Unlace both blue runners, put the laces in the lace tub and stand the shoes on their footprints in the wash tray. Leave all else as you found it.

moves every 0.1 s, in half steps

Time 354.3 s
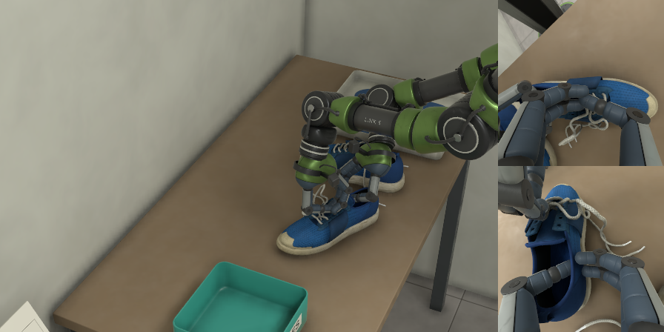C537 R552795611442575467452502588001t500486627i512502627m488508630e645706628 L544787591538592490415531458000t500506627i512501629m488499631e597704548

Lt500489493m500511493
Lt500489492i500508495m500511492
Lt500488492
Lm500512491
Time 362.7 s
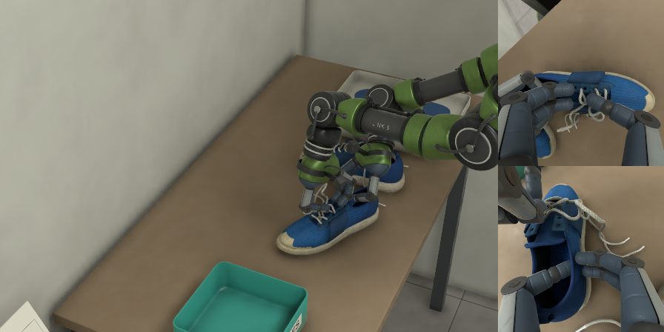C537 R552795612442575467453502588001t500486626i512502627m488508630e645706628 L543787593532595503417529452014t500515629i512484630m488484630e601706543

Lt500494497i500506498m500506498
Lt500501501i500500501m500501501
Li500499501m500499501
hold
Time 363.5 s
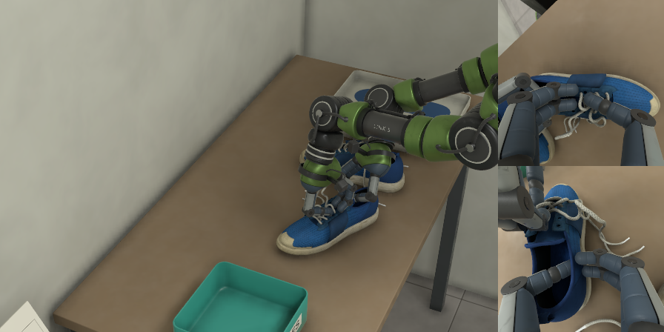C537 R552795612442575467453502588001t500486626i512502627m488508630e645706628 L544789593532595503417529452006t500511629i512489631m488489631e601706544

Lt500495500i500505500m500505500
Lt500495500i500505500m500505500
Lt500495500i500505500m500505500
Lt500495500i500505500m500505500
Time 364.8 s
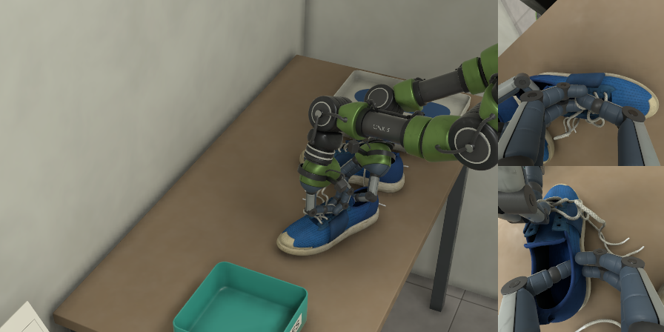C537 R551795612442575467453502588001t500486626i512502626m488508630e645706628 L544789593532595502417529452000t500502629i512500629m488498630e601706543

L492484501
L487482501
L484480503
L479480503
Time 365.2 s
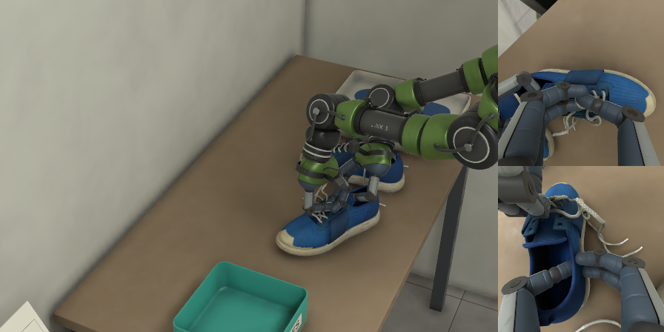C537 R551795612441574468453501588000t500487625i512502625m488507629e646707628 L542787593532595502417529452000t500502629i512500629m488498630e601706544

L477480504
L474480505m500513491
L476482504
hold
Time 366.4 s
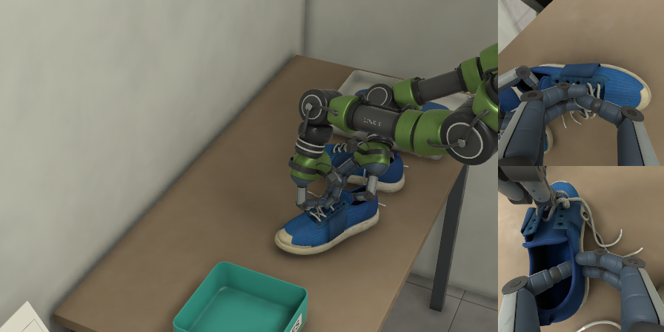C537 R551795612442575467453502588000t500487626i512502626m488508630e645706628 L539785594532595502417529452000t500501629i512499629m488497632e598705545

hold
hold
hold
L496494500t500494492i500503496m500506493
Lt500511499i500489500m500490498
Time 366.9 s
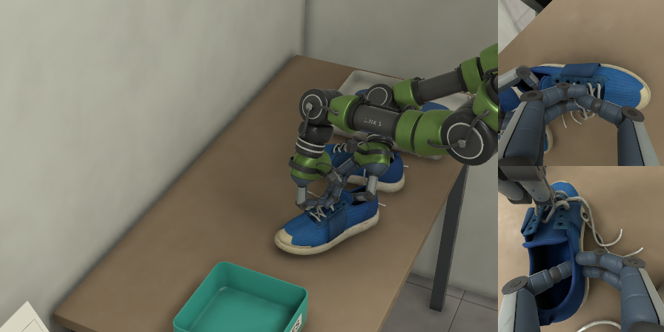C537 R551795612442575467453502588001t500487626i512502626m488507630e645706628 L539785594532595502417529452000t500502629i512499629m488497632e598705545

Lt500520500i500477501m500479500
Lt500519501m500481499
Lt500519501i500483501m500483499
Lt500510501i500492501m500492500
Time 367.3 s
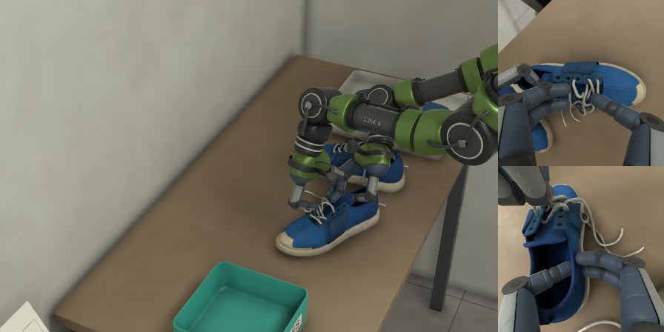C537 R551795612442575468453502588001t500487626i512502626m488507630e645706628 L538784594531595503417529452030t500524629i512477630m488476630e598705545

L502502499t500505501m500497500
hold
L504502500
L505498502
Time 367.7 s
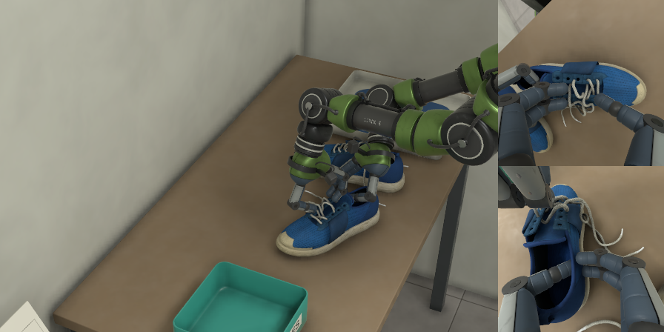C537 R551795612442575467453502588001t500487626i512502626m488507630e645706628 L538784594531595503417529452035t500527630i512475631m488475631e598705545

L508488503
L507474506
L502464505504500498500
L496462502509498496500
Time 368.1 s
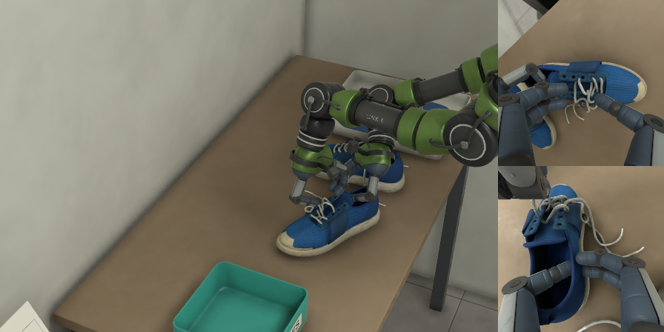C537 R551795612442575467453502588001t500487626i512502626m488507630e645706628 L539781595531595503417529452035t500526630i512475631m488475631e599705545

L492470497519496494500
L490480492526494490500
L487490491532492488500
L486494489534492487500
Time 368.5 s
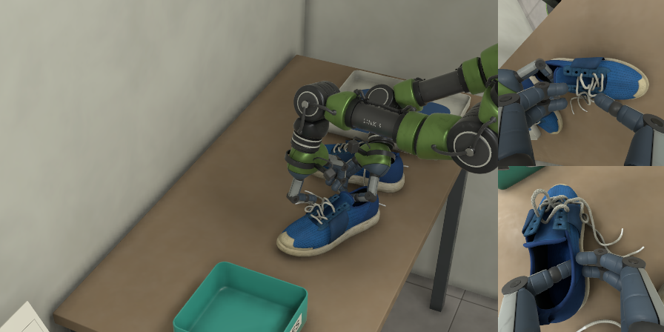C537 R551795612442575467453502588001t500487626i512502626m488507630e645706628 L538777594536592518420540454035t500526630i512475631m488475631e600706541

L490496492526492490500
L495498494515496495500
hold
hold
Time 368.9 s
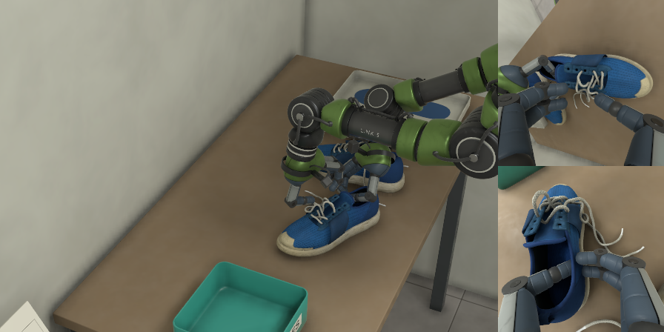C537 R551795612442575467453502588001t500487626i512502626m488507630e645706628 L537777593538588527423546457034t500526630i512475631m488475631e600707539

hold
L511506500487496506500t500495500i500505500m500504500
L521512497475492509500m500510500
L530516498468490512500t500495500i500505500m500505500
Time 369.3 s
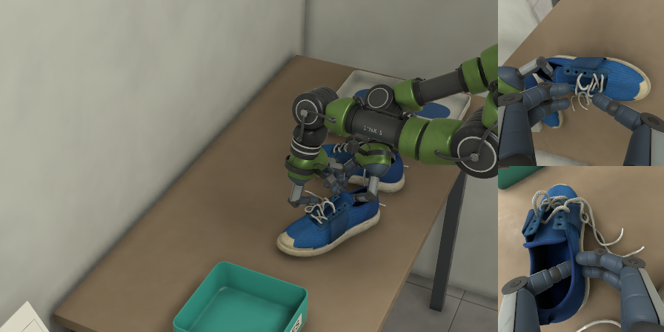C537 R551795612442575467453502588001t500487626i512502626m488507630e645706628 L538778593535591521423541452026t500523630i512479631m488480631e601707539

L529520496468488512500t500495500i500505500m500505500
L525524497474492511500t500495500i500505500m500504500
L522530499482494508500t500498499i500502499m500502499
L518534501t500493496i500506497m500507497
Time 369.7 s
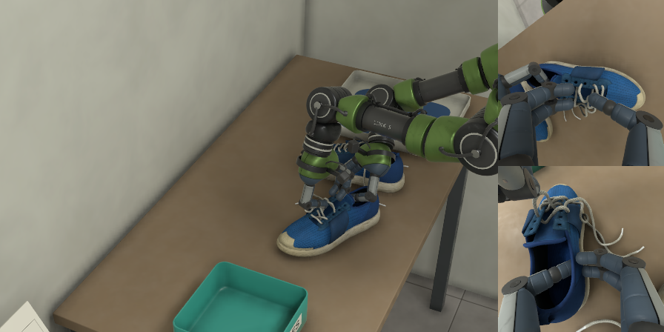C537 R551795612442575467453502588001t500487626i512502626m488507630e645706628 L542782592529595510423529443018t500518629i512483631m488484630e603707541

L514536502t500497498i500502499m500502499
L509526500t500493496i500506498m500505498
Lt500502502i500499501m500498501
Lt500502502i500499501
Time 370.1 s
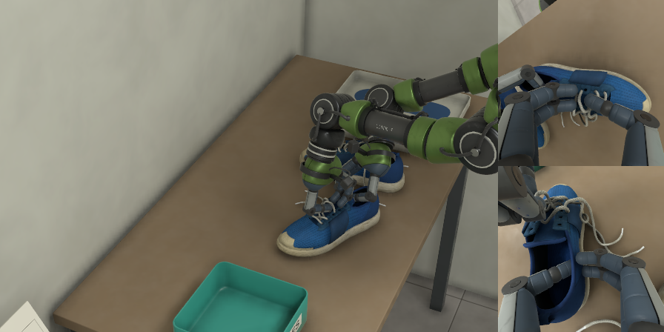C537 R551795612442575467453502588001t500487626i512502626m488507630e645706628 L544786593529595509423528443010t500514627i512487629m488487629e603707541

Lt500503503m500498502
Li500499501m500499501
L500500500
Lt500495500i500504500m500505500
Li500505500
Lt500495500m500505500
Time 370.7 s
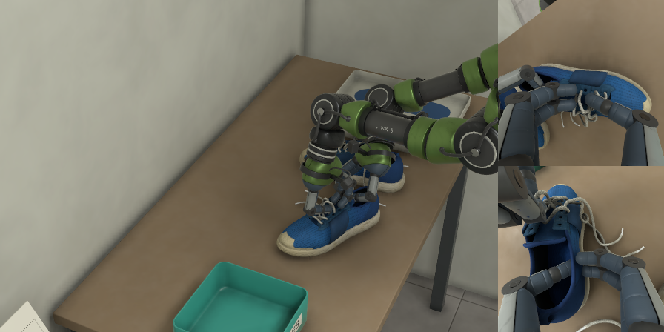C537 R551795612442575467453502588001t500487626i512502626m488507630e645706628 L544786593529595509423528443008t500513629i512488630m488488631e603707541

Lt500495500i500505500m500505500
Lt500495500i500505500m500505500
Lt500495500i500505500m500505500
Lt500495500i500505500m500505500
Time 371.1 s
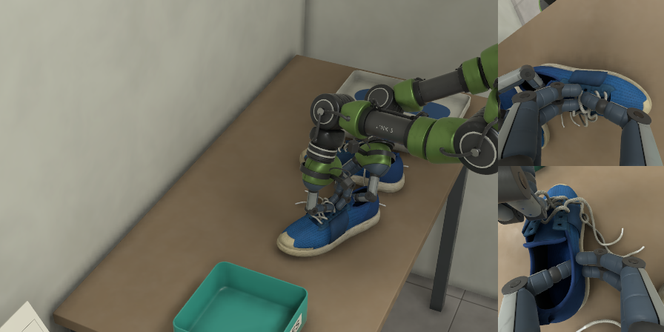C537 R551795612442575467453502588001t500487626i512502626m488507630e645706628 L544786593529595509423528443000t500508629i512492630m488492631e603707541

Lt500495500i500505500m500505500
Lt500495500i500505500m500506499
Lt500498499i500501500m500502499
Lt500492494i500505496m500508495
Lt500486489i500510493m500513492
Lt500482485i500513491m500516489
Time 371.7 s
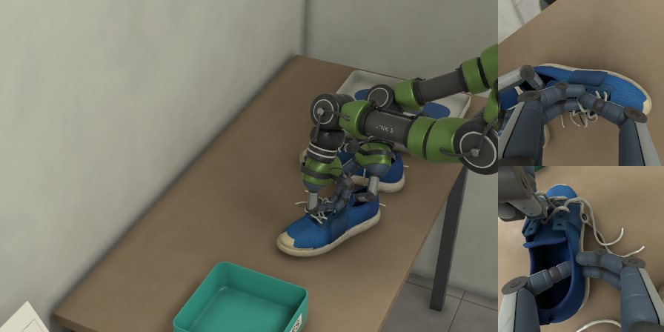C537 R551795612442575467453502588001t500487626i512502626m488507630e645706628 L544786593529595509423528443000t500504629i512497630m488496631e603707541

L498498501
L496494500t500485488m500513491
R507520497 L491490500
L488486499
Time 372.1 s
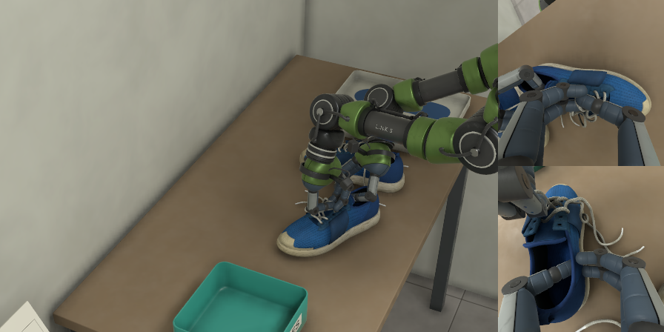C537 R551795612442575467453502588001t500487626i512502626m488507630e645706628 L543786592529595509423528443000t500502628i512499629m488498630e603707542

L486484498
L482482499
L478478499
L473476499
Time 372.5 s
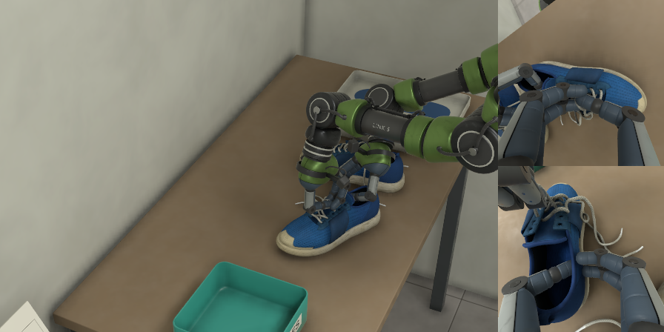C537 R551795612442575467453502588001t500487626i512503626m488507630e645706628 L541785592529595509423528443000t500501628i512499629m488497631e602707542

L467474500i500511493
L469476499
L473480499t500486489m500515489
hold
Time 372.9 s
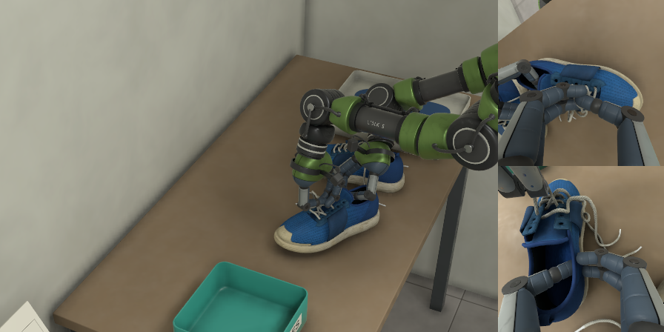C537 R551795612442574468454502589001t500487625i512503626m488507630e645706628 L538783592529595508423528443000t500501628i512499629m488496633e600706543

hold
Li500512493m500516487
Lt500486488
hold
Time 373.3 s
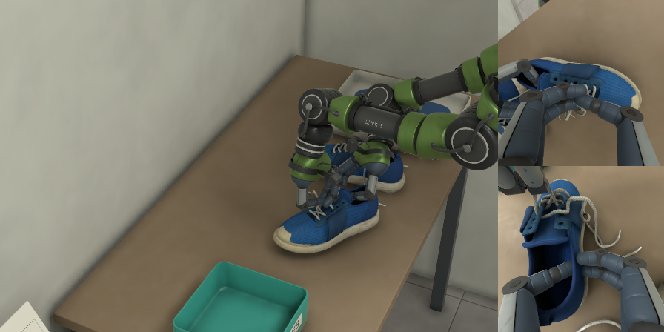C537 R551795612442574468454502589001t500487626i512503626m488507630e645706628 L538783592529595508423528443000t500500628i512499629m488496634e599706543

hold
hold
hold
hold
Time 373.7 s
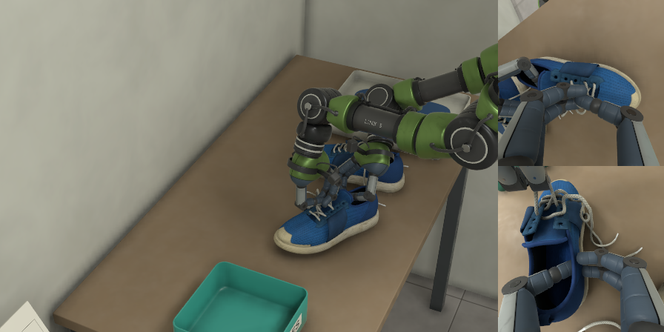C537 R551795612442574468453502588001t500487626i512503626m488507630e645706628 L537783592529595509423528443000t500500628i512499629m488496634e599706543

hold
hold
L504498498t500487489i500511493m500515489
L508506499t500498495i500501497m500504494
L513508499t500515500i500489500m500489499
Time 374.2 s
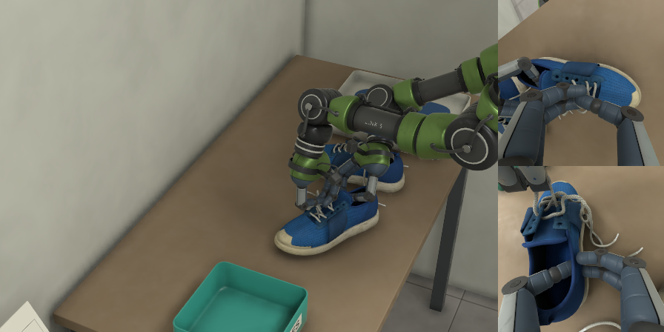C537 R551795611442575468453502588001t500487626i512503626m488507630e645706628 L537783592529595509423528443000t500500628i512499629m488496634e599706543

L513504501t500525502i500477501m500483498
L513488505t500525503i500479502m500483498
L510472507502500499500t500516502i500484502m500484498
L501462508508502494500t500506500m500492499
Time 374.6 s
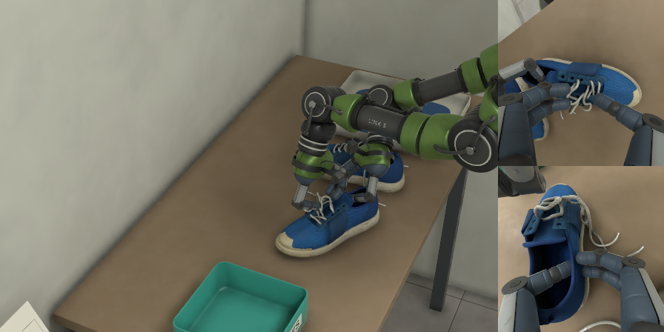C537 R551795611442575468453502588001t500487626i512502627m488507630e645706628 L539782592528595509423528443029t500525630i512478631m488479631e601706542

L492462506516506491500
L484474503526510484500
L481486502531512482500i500499500
L486494502527508486500
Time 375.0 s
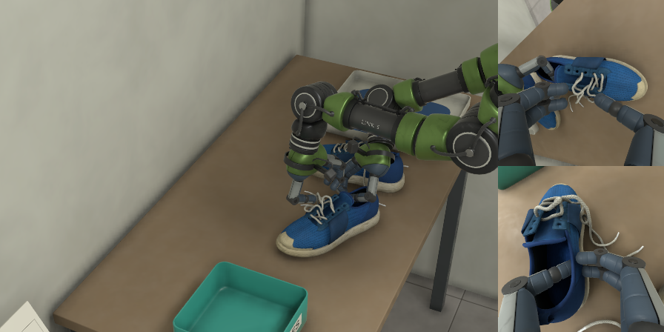C537 R551795612442575468453502588001t500487626i512502627m488507630e645706628 L537777593536592518423540450034t500526629i512475631m488475631e599706541

hold
L498498501507502497500
hold
hold
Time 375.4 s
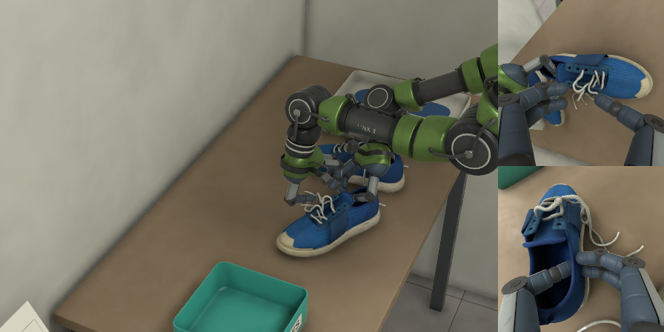C537 R551795612442575467453502588001t500487626i512502627m488507630e645706628 L536776594540589524424546455034t500526629i512475631m488475631e598706540

L500500500
hold
L502502499496506502500t500492500i500509500m500509500
L506508499491518504500t500498499i500502499m500502499
L513514501485530507500t500492497i500506498m500506498
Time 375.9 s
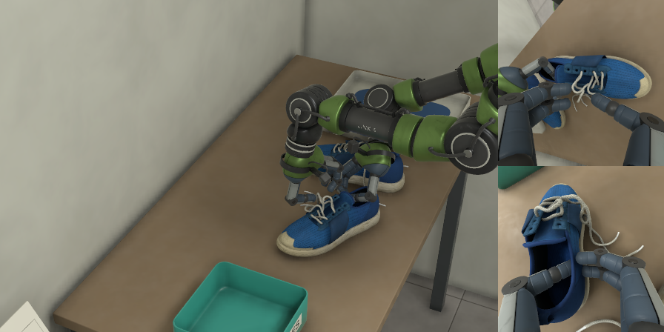C537 R551795612442575467453502588001t500487626i512502627m488507630e645706628 L537777593540590520421544457026t500522629i512479631m488479630e598706541

L515516500483536510500t500495500i500505500m500505500
L518518501483540510500t500496501m500504501
L517518499483540510500t500497502i500504501m500504501
L519520498483540510500t500499500i500501500m500501500
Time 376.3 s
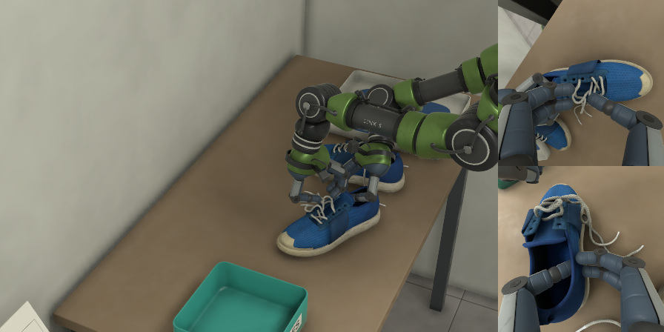C537 R551795612442575467453502588001t500487626i512502627m488507630e645706628 L539780593537593502411536472017t500517629i512484631m488484631e599706542

L517520499483538510500t500492496i500506497m500506497
L517524499484532507500t500498500i500502500m500503500
L516528497489522505500t500496498i500504499m500504499
L515532495493514503500t500501502i500500501m500500501
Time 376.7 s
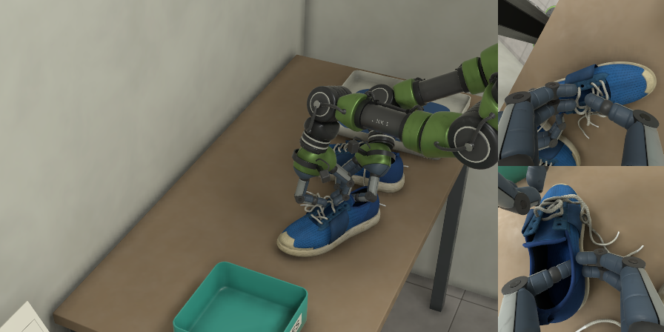C537 R551795612442575467453502588001t500487626i512502627m488507630e645706628 L542783593533594490406531483010t500514628i512487630m488487630e601706544

L515536495
L513532494i500499501m500499501
L509522496t500501501
hold
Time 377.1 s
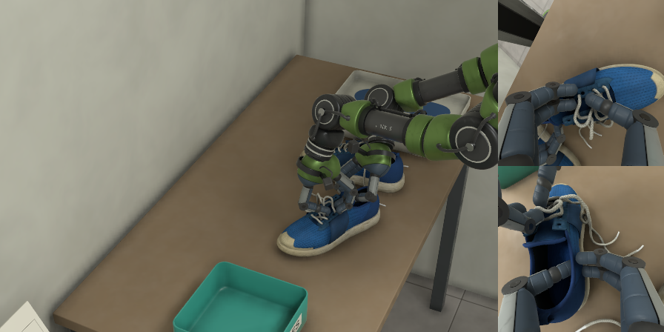C537 R552795612442575467453502588001t500487626i512502627m488507630e645706628 L544788592532594487406530486010t500514629i512487630m488487630e602706544

L502504499
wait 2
Lt500495500i500505500m500504501
hold
Lt500495500i500505500
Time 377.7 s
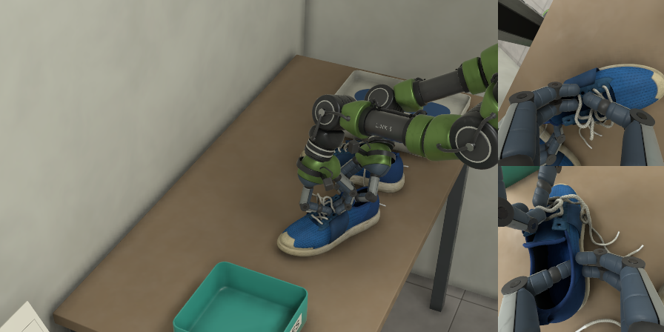C537 R552795612442575467453502588001t500486626i512502627m488507630e645706628 L544789592532594487406530486005t500511630i512490631m488490630e602706544

Lt500495500i500505500m500504501
Lt500495500i500505500m500504501
Lt500495500i500505500m500504501
Lt500495500i500505500m500505501
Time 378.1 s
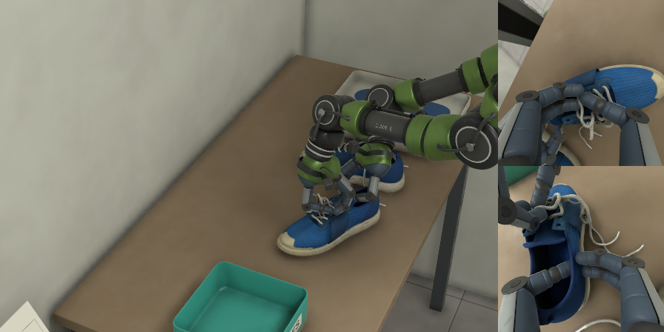C537 R552795612442575467453502588001t500486626i512502627m488507630e645706628 L544789592532594487406530486000t500507630i512495631m488493631e602706544

Lt500494500i500505500m500505500
Lt500499499m500506499
Lt500492494i500506496m500506496
Lt500486489i500510493m500512493
Lt500481485i500513490m500515490
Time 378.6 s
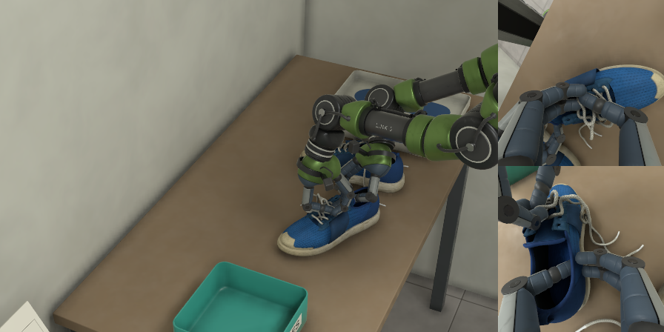C537 R552795612442575467452502588001t500486626i512502627m488507630e645706628 L544789592532594487406530486000t500505630i512499630m488495631e602706544

hold
Lt500485489i500510494m500512493
Lt500488491i500507495m500510494
Lt500490494i500506497m500508496
Lt500493496i500504498m500506497
Lt500495497i500502499m500504498
Lt500496498i500501499m500503498
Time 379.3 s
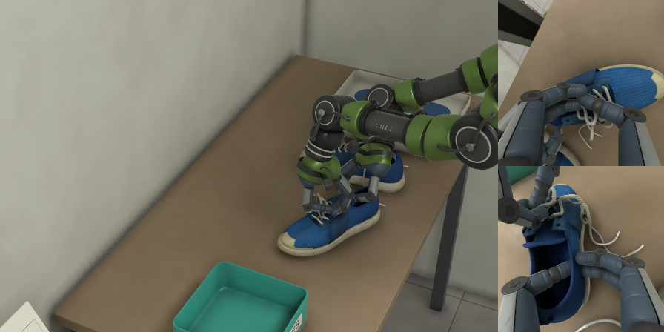C537 R552795612442575467452502588001t500486626i512502627m488507630e645706628 L544789592532594487406530486000t500504629i512498631m488496631e602706544

L497498499
L495494498
L492490497i500503498
L490484498t500495497
L488478497i500504498m500504498
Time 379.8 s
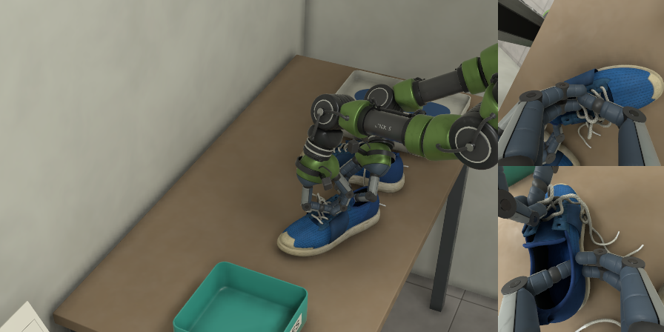C537 R552795612443575467453502588001t500486626i512502627m488507630e645706628 L543788591532594487406530486000t500504630i512498631m488496631e602706544

L483474497t500494496m500505497
L480470496t500493495i500505497
L476466495m500507495
L472464495t500493495
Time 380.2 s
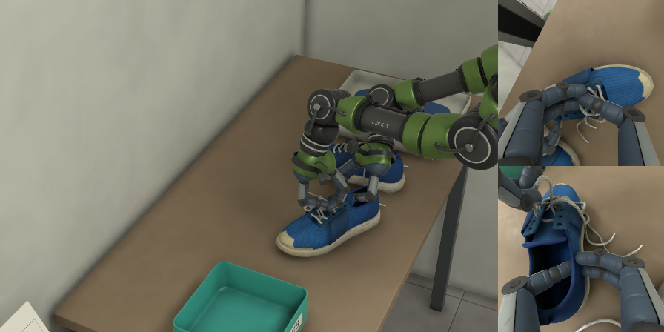C537 R551795612442575468453502588001t500487626i512502627m488508630e645706628 L541784591532594487406530486000t500503630i512498631m488494633e601706544

L469462494t500492494i500506496m500508494
L466462493m500509493
L468464497t500492494i500507496m500511491
L483480497
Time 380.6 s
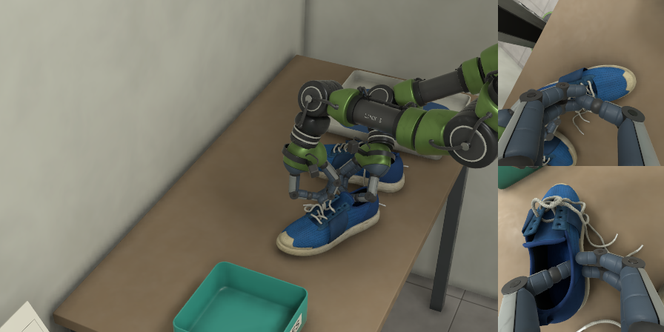C537 R551795612442575468453502588001t500487626i512502627m488507629e645706628 L536779590532594487406530486000t500501628i512498630m488497631e599705544

L493492499t500492495i500508496m500508495
hold
Lt500504502i500497501m500499500
hold
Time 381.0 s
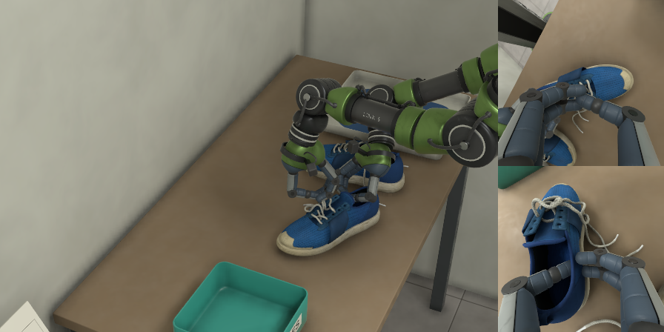C537 R551795612442575467453502588001t500487626i512502627m488507629e645706628 L535778590532594487406530486000t500502628i512498630m488497631e598705544

Li500498500
Lt500501500m500501499
Lt500499499i500501499m500502498
Lt500501500i500499500m500501499
Lt500500501i500499500
Lt500500501i500500501m500501499
Li500501500
Li500501500
Lt500501500i500500499
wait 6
L501498502507488497500
L502496504512474492500t500503501i500497501m500498500
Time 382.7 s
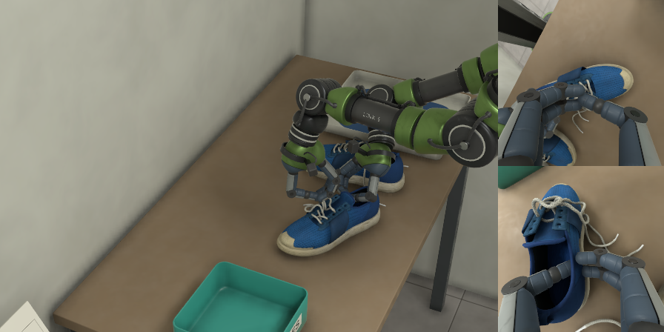C537 R552795612442575467453502588001t500486626i512502627m488507630e645706628 L535778590532594488406530485000t500504629i512496630m488496631e598705544

L502496505517464490500t500512501i500488501m500489500
L501496508519460489500t500519501i500485501m500486500
L501496508519460489500t500518500i500483500m500482500
L501496508519460489500t500512500i500487500
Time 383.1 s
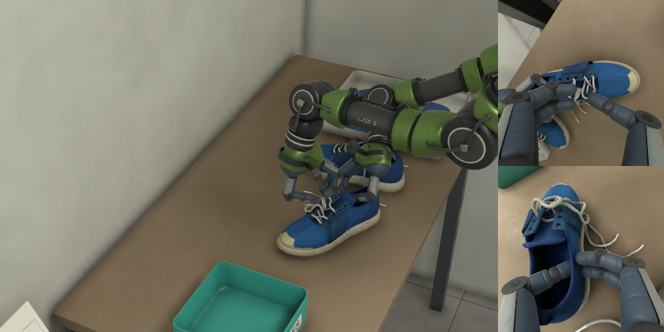C537 R552795612442575467453502588001t500486626i512502627m488507630e645706628 L536777592538592505412538470020t500520630i512483631m488484631e597705543

L504496509518460487500
L503496507518462487500
L502498505514472492500
hold
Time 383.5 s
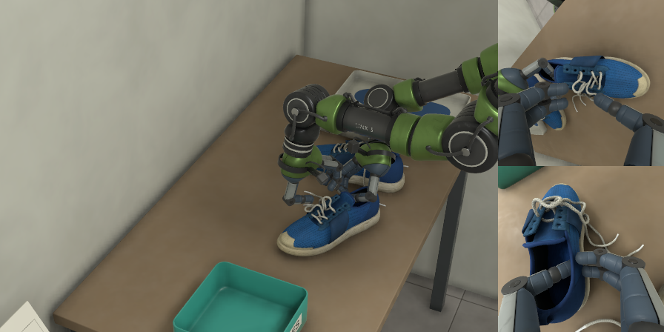C537 R552795612442575467453502588001t500486626i512502627m488507630e645706628 L536777593541588522423547457033t500526630i512475631m488476631e597705541

hold
hold
hold
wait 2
L506506499494512505500t500495500i500504500m500505500
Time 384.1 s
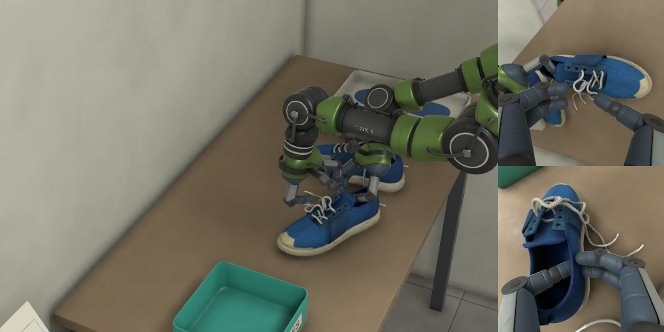C537 R552795612442575467453502588001t500486626i512502627m488507630e645706628 L536777594541588524424548455033t500526630i512475631m488476631e597706540

L513512499487522510500i500505500
L518518496481532515500t500495500i500505500m500506500
L520520495479534516500t500495500i500505500m500506500
L520522495479536516500t500495500i500505500
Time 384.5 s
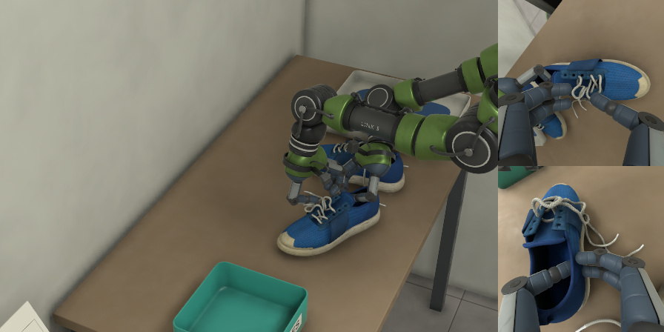C537 R552795612442575467453502588001t500486626i512502627m488507630e645706628 L538779593537592511416539463022t500520630i512480631m488481631e599706541

L520524495479534516500t500497499i500502499m500502499
L518528496483526512500t500492496i500506498m500506497
L518532496489518509500t500497499i500502499m500502499
L516536497494510505500t500494497i500505498m500505498
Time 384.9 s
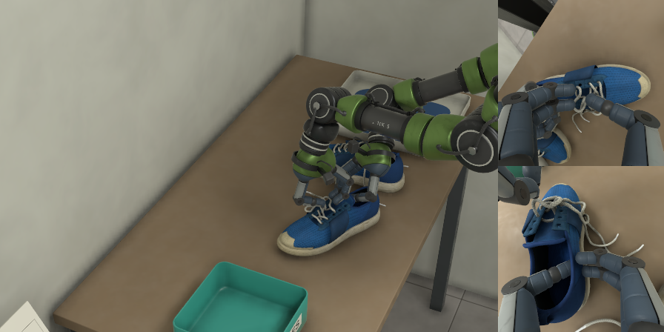C537 R552795612443575467453503588001t500486626i512502627m488507630e645706628 L541783592531595496408529474011t500513627i512485630m488486629e602707542

L514536496t500503502i500500501m500499501
L510528498t500503502
hold
hold
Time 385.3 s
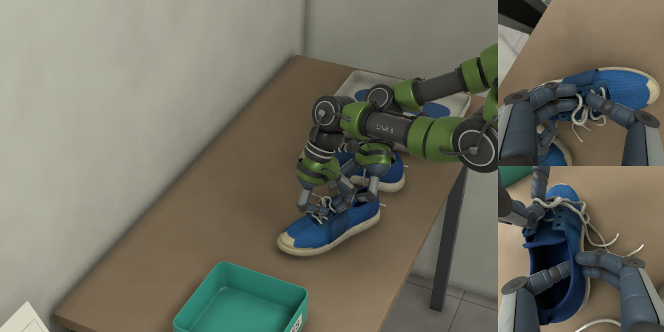C537 R552795612443575467453503588001t500486626i512502627m488507630e645706628 L543788592530595494407528475013t500516629i512486630m488486630e603707542

hold
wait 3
Lt500495500i500505500m500504500
hold
Lt500495500i500505500m500505500
